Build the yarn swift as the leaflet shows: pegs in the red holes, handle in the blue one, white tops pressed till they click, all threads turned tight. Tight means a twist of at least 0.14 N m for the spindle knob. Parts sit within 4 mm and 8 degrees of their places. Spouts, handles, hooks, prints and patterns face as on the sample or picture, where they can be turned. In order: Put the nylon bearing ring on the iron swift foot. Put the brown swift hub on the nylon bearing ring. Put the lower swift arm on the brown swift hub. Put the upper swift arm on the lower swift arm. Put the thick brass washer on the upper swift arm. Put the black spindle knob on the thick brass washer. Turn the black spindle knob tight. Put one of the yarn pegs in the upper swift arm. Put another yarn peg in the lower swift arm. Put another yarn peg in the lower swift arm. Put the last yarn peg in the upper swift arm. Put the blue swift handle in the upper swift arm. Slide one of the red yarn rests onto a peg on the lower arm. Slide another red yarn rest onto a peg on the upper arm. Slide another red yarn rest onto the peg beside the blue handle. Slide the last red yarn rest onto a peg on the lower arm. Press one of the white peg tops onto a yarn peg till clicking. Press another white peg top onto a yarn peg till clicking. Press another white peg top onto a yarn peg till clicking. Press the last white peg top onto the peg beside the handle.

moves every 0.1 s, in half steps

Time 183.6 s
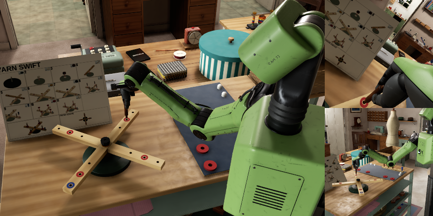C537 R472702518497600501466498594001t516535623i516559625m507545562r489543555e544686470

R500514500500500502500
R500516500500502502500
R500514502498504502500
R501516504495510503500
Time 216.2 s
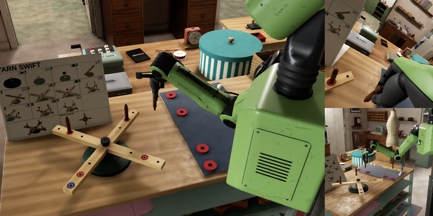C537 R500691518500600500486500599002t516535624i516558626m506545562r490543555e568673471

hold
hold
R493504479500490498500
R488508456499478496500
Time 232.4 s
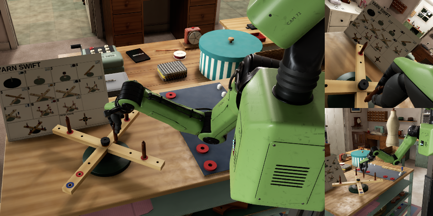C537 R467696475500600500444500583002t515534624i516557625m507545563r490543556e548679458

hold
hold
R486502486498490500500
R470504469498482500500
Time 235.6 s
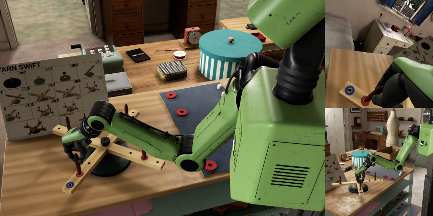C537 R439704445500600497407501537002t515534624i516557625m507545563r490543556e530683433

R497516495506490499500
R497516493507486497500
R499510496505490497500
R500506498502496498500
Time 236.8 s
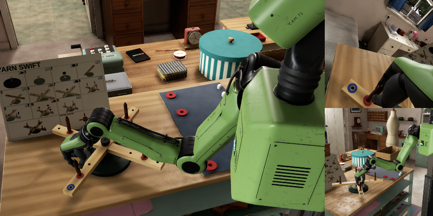C537 R438709444502600502404501529001t515535624i516557625m507545563r490543556e530683431

hold
R504504503498504500500
R503494505496508501500
R503490507493512503500
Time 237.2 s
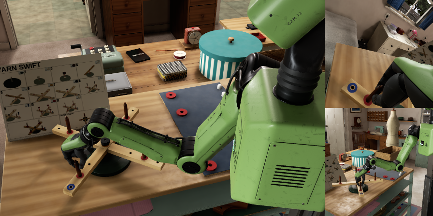C537 R439709444502600500405501531001t515535624i516557625m507545563r490543556e531684432

R503488507493514503500
R504492503496510501500
hold
hold
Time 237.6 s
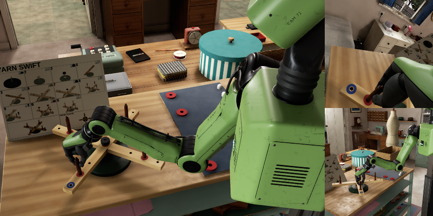C537 R439708445500600497407501538001t514535624i516557625m507545563r490543556e531684432

hold
R500498500500500500500t502509497i502492497
Rt499500500i500499500
Rt500499500i500501500
R500500500t500498500i499502500
Rt500497500i499504500
Rt501495500i499507500m500500502r500499502
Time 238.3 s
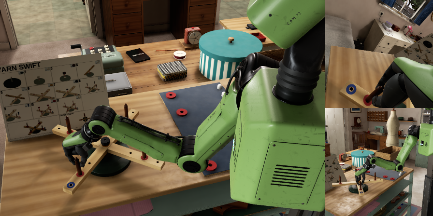C537 R439708445500600497407501538006t514531624i516560625m507545563r490543556e531683432

Rt501496500m500497504r500498506
Rm500499505r500497507
Rm500499507r500499506
Ri500501500m500500506r500500504
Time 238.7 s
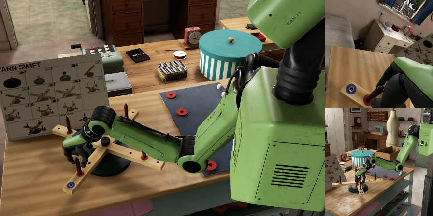C537 R439708445500600497407501538012t514528624i515566625m507543568r490540563e531683432

Rm500500505
Rr500500502
Rm499500502
hold
hold
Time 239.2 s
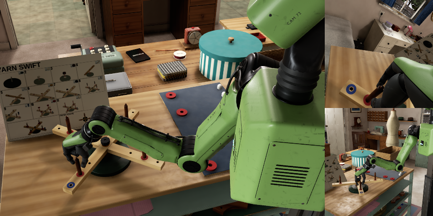C537 R439708445500600497407501538012t514527624i515567625m506543574r490540566e531683432

R500478500
R500458500500502500500
R500450500m500501500
R500454500500502500500
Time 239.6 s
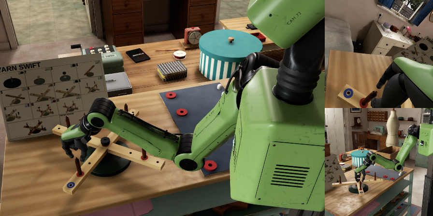C537 R439699445500600497408501539013t514527624i515567625m506543574r490540566e529682433

R500470500
hold
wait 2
Rt501499500i500502500m500500501
Rt500491502i500511502m500501512
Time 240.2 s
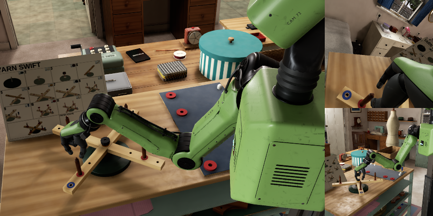C537 R439697445500600497408501539014t515527624i515568626m506544575r490540566e527681433

Rt500477502i501524502m499510532
Rt500467500i504530499m498539546
Rt501471497i508525497m498558536
Ri506515497m501543516
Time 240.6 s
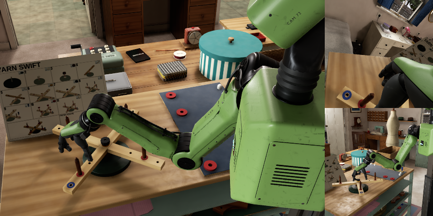C537 R439697445500600497408501539090t515492624i521603625m504590626r490540566e527681433

Ri504506498m502526501
hold
hold
hold
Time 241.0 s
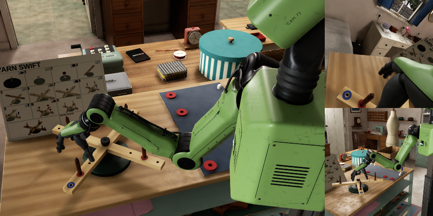C537 R439697445500600497408501539096t515488623i523606624m506606625r490540566e527681433

R500488500t500510501i500490501m500493500
R500476500t500516501i500483501m500487500
R500470500t499514501i500485501m500487501
R500474500500502500500t499512500i500487500m500487500
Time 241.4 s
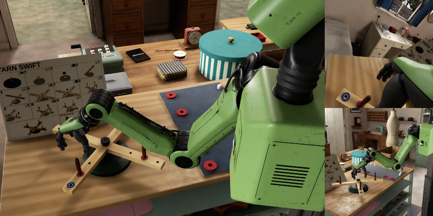C537 R439692445500600497408501539072t515504625i523589625m506592625r490540566e525680434

R500484500t500513500i500487500m500488500
R500494500t500513500i500488500m500488500
Rt500511500i500489500m500488500
Rt500508500i500495500m500489500
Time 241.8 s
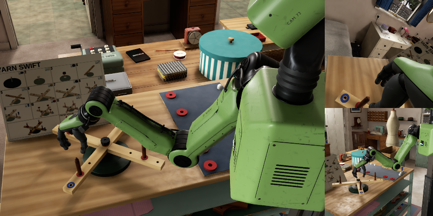C537 R439690445500600497408501540041t515519625i523573625m506576625r490540566e525680434

Rt500502500i500497500m500495500
Rt500502500m500497500 B499500499
Rt500503500i500497500r500500499 B493500492
Rt500501500i500499500r500499500 B483500479
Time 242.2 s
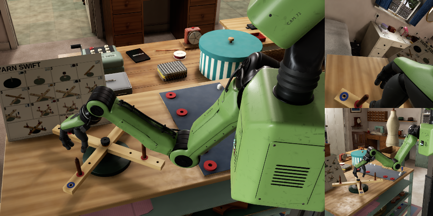C537 R441691447500600497409501541034t515522625i523570625m506572625r490540566e526680434

Rt500501500r500499500 B473501464
R510494501i500501500r500500501 B464502452
R510496501r500501500 B456502443
B449503437
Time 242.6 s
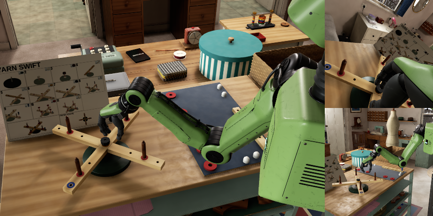C537 R472691464499600497416501555034t515522625i523571625m506572625r490540566e550680438

B445503430
B442504426
R502498498 B442504425
B444504428
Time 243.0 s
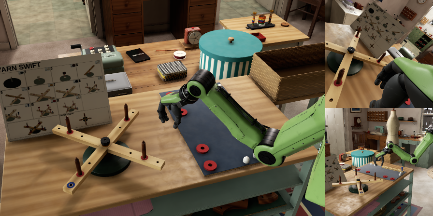C537 R520691480498600497431501572034t515522625i523571625m506572625r490541566e590680437

B447504434
B452503440
B459502449
B468502459
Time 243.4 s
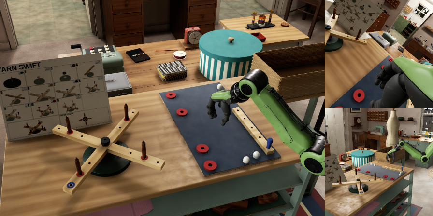C537 R560690484498600498445501583034t515522625i523571625m506572625r490541566e622680429

R496502501 B477501471
B487501485
R492502503 B496501492
B501501483
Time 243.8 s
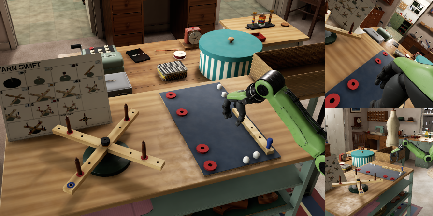C537 R569690484497600498448501586034t515522625i523571625m506572625r490541566e632680426

R497502504 B501501464
B500501447
R508498497 B500501441
R507498497 B500501443
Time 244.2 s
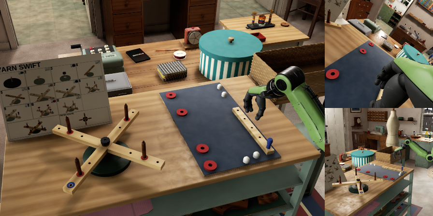C537 R592690494497600498462501593034t515522625i523571625m506572625r490541566e643680426

B500501453
B500501469
R496500499
R496500499
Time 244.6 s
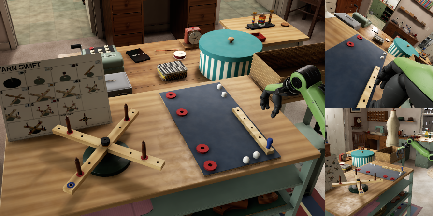C537 R603691497497600498470501595034t515522625i523571625m506572625r490541566e651680425

hold
hold
hold
hold
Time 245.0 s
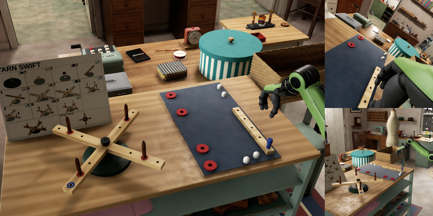C537 R602691497497600498469501595034t515522625i523571625m506572625r490541566e651680425

R513522492 B500500500
R527546484503500496500
R533570483
R531582484503498496500
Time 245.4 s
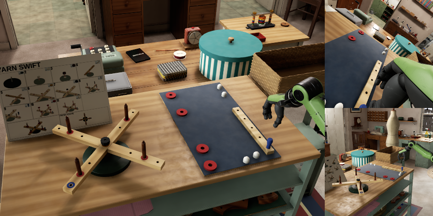C537 R608702494499600499469501595034t515522625i523571625m506572625r490541566e656684420

R522578489
R509564495
R502536498502498500500
hold
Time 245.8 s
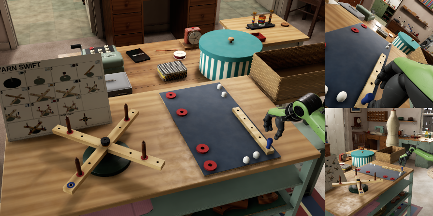C537 R610713493500600500468500595034t515522625i523571625m506572625r490541566e661686414

R500500500500500500500
hold
R500502500
R498514500500498500500
R498528500
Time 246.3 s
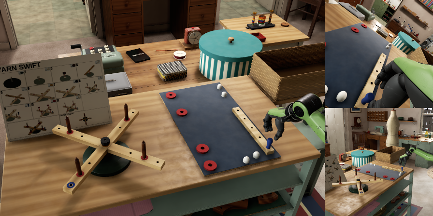C537 R610715493500600500467500595034t515522625i523571625m506572625r490541566e661687414

R498532500500498500500
R500530500t500505500i500496500m500496500
R500524500500498500500t500506500m500495500
R500518500t500506500i500495500m500495500
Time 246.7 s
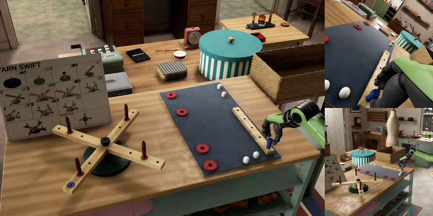C537 R610721493500600500466500594027t515526625i523568625m506568625r490541566e662687412

Rt500502500i500499500m500499500
R500502498t500506498i500497499m500498499r500500499
Rt500503500i500497500m500497500r500499500
R500500500t500503500i500496500m500496500
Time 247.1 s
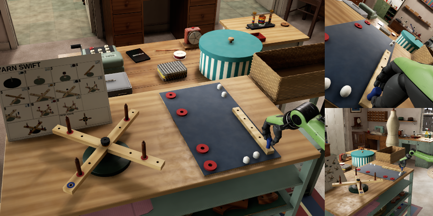C537 R610722492500600500466500594018t515531624i523565625m506565625r490540566e662687412

Rt500499501m500496501
Rt500498500i500502500m500495500
Ri500502500m500495500
Rt500503499i500499500m500499499
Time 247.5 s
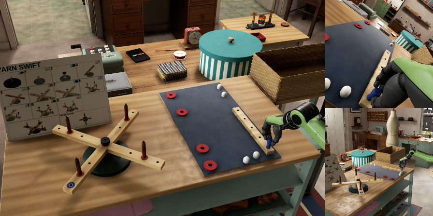C537 R610722493500600500466500594018t515529625i524565625m506560626r490540566e662687412

Rt501509498i500496499m500499499r500501499
Rm500499499r500500497
Ri499496499r500500497
Rr500500497
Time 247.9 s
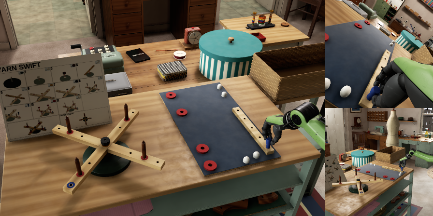C537 R610722493500600500466500594014t515533624i524565625m506559625r490540563e662687412

Rt501506498i499494498m500498499r500500497
Rt501508498r500500497
Rm500498499r500500497
Ri499494499r500501497
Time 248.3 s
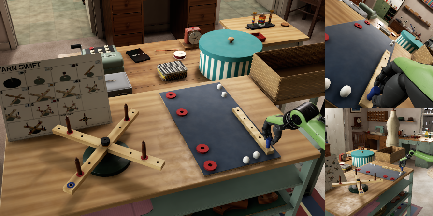C537 R610722493500600500466500594013t515533624i524564625m506558624r490540560e662687412

hold
Rr500501498
hold
hold
R500478500500502500500i499493498r500501499
